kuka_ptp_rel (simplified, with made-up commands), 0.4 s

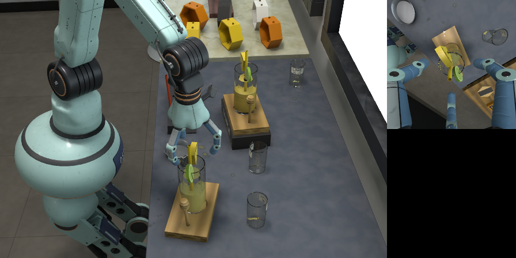R joints 46 7 107 7 61 21, 295 -297 224, 0 1 -100, 34 -94 -1, 93, tips 0 -55 146, 47 27 146, -47 27 146. Torso joints 272. Base. Camera 306 -1176 997, 0 78 -63, 100 -3 -4

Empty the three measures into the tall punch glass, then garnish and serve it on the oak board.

PTP_REL {A1 0.97, A2 -6.38, A3 -1.28, A4 -0.32, A5 7.71, A6 0.01}
GRIP(132.4)
SET_thumb({thumb_x 0.0, thumb_y -19.2, thumb_z 0.2})
SET_index({index_x 18.0, index_y 9.7, index_z 0.1})
SET_middle({middle_x -17.7, middle_y 10.4, middle_z 0.1})
